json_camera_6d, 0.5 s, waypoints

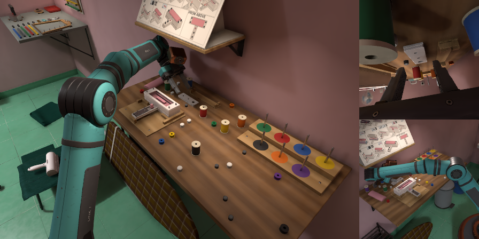R 14 -140 1032, 51 86 -8, 78 -41 48, 50. Camera 588, -3 -78 -63
{"arm": {"position": [0.014, -0.140, 1.032], "rotation": [-0.377, 0.306, 0.874, 0.775, -0.412, 0.479], "gripper": 0.050}}

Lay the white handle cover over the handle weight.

{"arm": {"position": [0.037, -0.101, 1.027], "rotation": [-0.378, 0.305, 0.874, 0.775, -0.413, 0.479], "gripper": 0.050}}
